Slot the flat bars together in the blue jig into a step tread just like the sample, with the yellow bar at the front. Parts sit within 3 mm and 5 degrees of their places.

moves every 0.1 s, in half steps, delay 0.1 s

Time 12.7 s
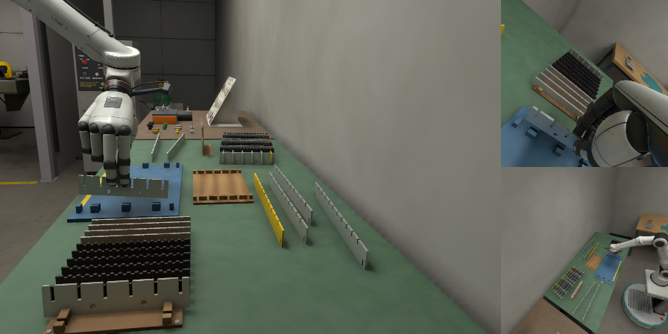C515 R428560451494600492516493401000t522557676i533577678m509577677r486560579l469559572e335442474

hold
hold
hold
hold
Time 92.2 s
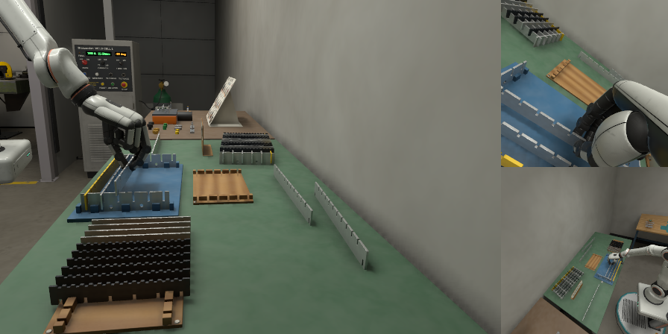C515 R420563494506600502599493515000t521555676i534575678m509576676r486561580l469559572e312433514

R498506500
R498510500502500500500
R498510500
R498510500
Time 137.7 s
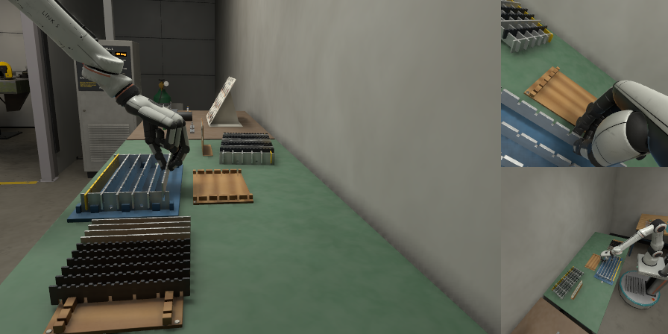C515 R445563498505600499599495513000t522557677i534576678m509577678r486561580l469559572e350435435

R500510498
R500508498
R500504500
R498498502
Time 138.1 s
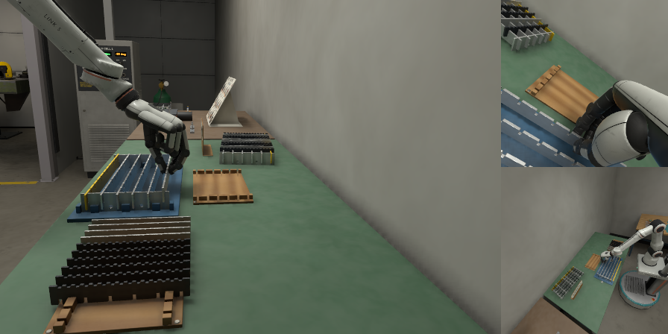C515 R445566498506600500599494513000t522557677i534576678m509577678r486561580l469559572e351436436

R498500502
R498502502
R498502500
R498502498
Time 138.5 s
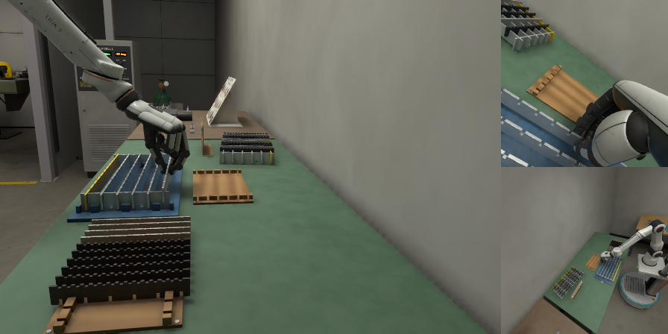C515 R445567499506600500599494513000t522557677i534576678m509577678r486561580l469559572e351436437

R499502496
R501502494
R499504494
R498506498
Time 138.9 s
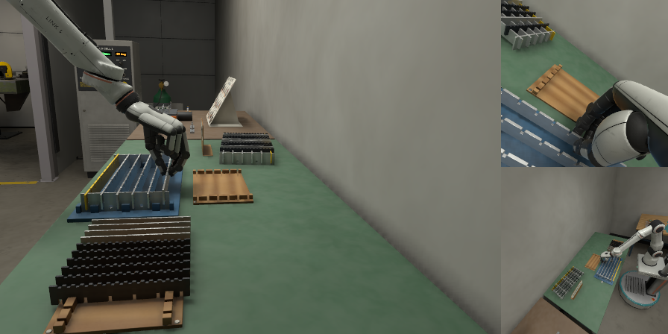C515 R445567498506600500599494513000t522557677i534576678m509577678r486561580l469559572e352436437

R498508500
R500506498
R500500498t503518493m499491495
hold
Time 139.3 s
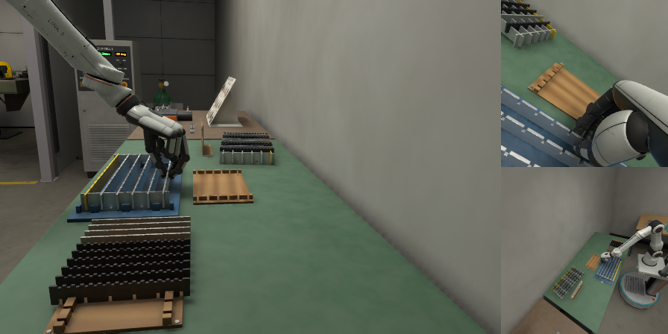C515 R445569498506600500599494513000t522557677i534576678m509577678r486561580l469559572e353436438

hold
R500498498t502516494i498492497m499492496
R500500498t501507498i499497499m499497499
Rt500500501i500501500m500501500
Rt500499500
Rt500499500i500502500m501502500
Rt500498499i500502500m500502500
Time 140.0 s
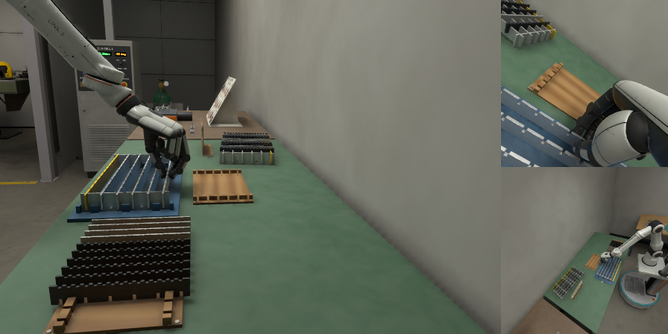C515 R445569498506600500599494513002t522555677i534578678m509578677r486561580l469559572e353437438

Rt500497500i500504500m500504500
Rt500495500i500505500m500504500r500499502l501498505
Rr500497509l500498504
Rt500497500r500498506l501497508
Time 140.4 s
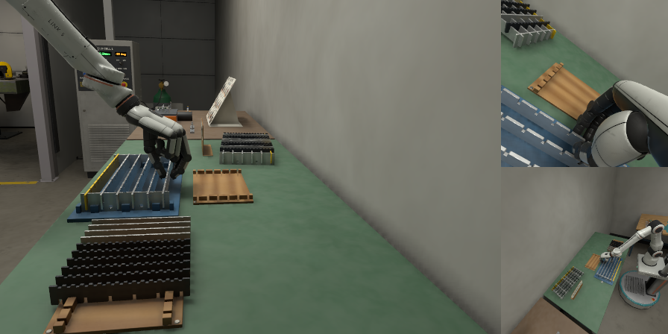C515 R445570498506600500599494513009t521552677i534582678m510583677r486560582l469558575e353437438

R497490496t500497500i499500500m499500500
R497478496r500500503l500500504
R498466498t500496500l500500503
R498460498t500499500r500500503
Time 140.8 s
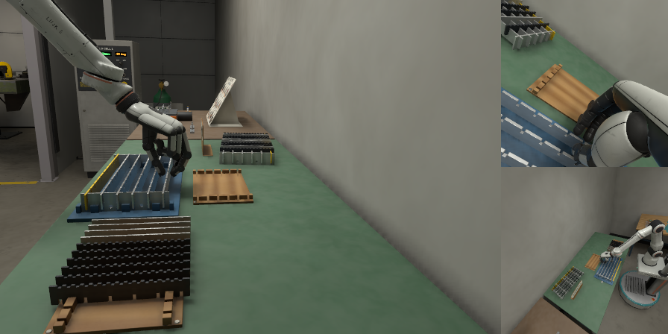C515 R445567498506600500599494513013t521549676i533583678m509583677r486558588l469556581e352436437

R500468498r500500503l501500502
R500478498t500501500r500500503l501500502
Rr500500503
Rt500501500r500499502
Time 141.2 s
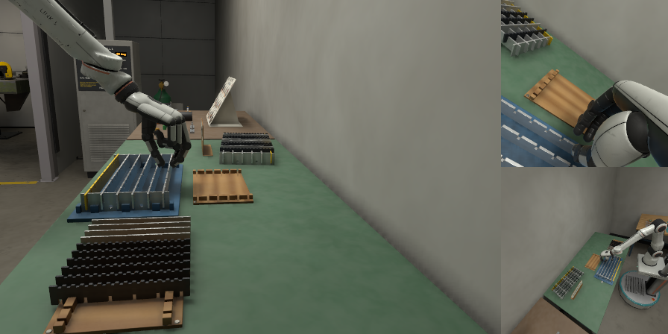C515 R445561498506600500599494513013t521549676i533583678m509583677r486558592l470556584e349435435

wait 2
Ri500501500
Rt499492502i500512503m500495496
Rt499471504i499533505m499480477
Rt499450502i493550501m499476451
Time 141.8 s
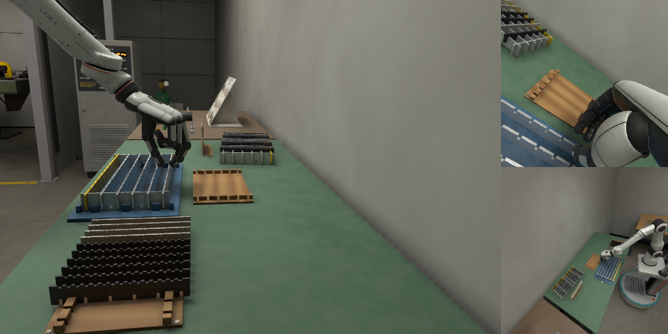C515 R445561498506600500599494513019t521545678i533591680m509579674r486557594l470556585e349435434

Rt501447497i489546496m497487443
Rt501463495i490533494m500500459
Ri495515496m501502483
Ri498506498m502501491
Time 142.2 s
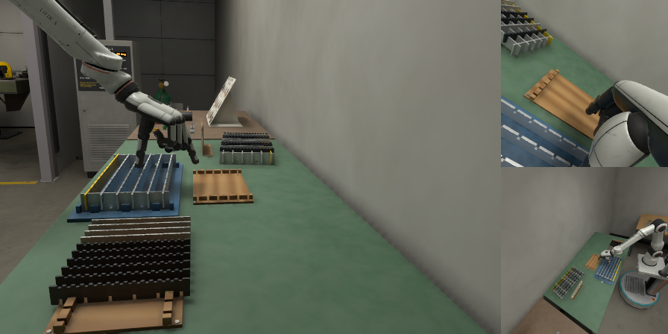C515 R445561498506600500599494513095t521487676i523645678m507562612r486557594l470556585e349435434

hold
hold
hold
R501496494500502500500t500503501i499497501
R500494486500504500500t500508501i499491502
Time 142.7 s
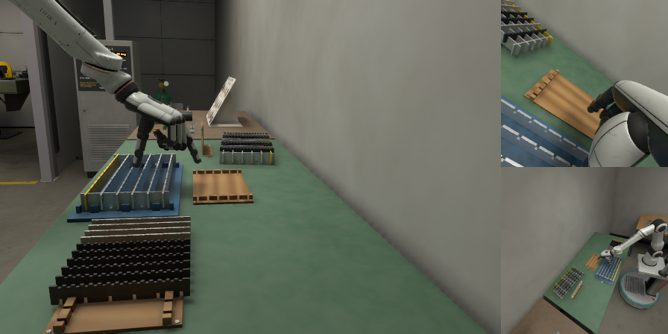C515 R445561498506600500599494513100t521484675i522649676m509562605r486557594l470556585e349435434

R502494475500508500500t500511501i500489502
R502496465500512500500t500512501i500490501
R504496453500516500500t500512500i500489500
R504496442500518502500t500511500i500489500
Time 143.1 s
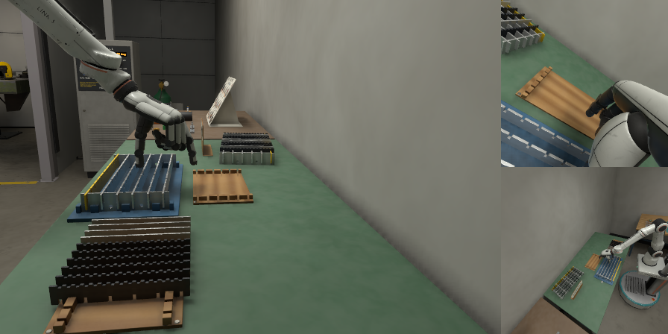C515 R445560494506600500600494507082t521496677i521637678m509562605r486557594l470556585e348434433

R505498434500522502500t500511500i500490500
R506498432498524500500t500511500i500490500
R506498430498524500500t500510500i500490500
R506498430498522500500t500509500i500490500
